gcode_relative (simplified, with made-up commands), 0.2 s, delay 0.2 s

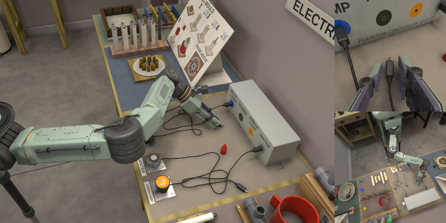R 917 31 27, 63 -44 -64, -51 -86 9, 26. Base. Camera 491 -636 849, 23 66 -71, 95 -32 1

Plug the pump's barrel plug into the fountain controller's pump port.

G91 G1 X0.0 Y0.0 Z0.0 A0.0 B0.0 C0.0 S0.0
